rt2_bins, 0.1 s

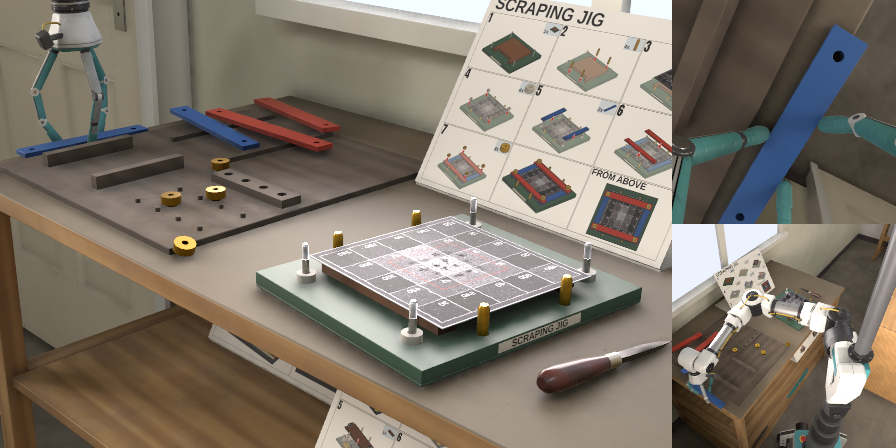R 619 -69 13, -3 -4 -100, 55 84 -5, 59, tips 0 -23 202, 37 21 200, -37 22 199. Base. Camera -891 -947 508, 90 26 -36, 28 -96 0

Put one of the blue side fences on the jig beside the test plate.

0 128 128 128 128 128 128 192 128 128 128 128 127 128 128 127 128 128 128 128
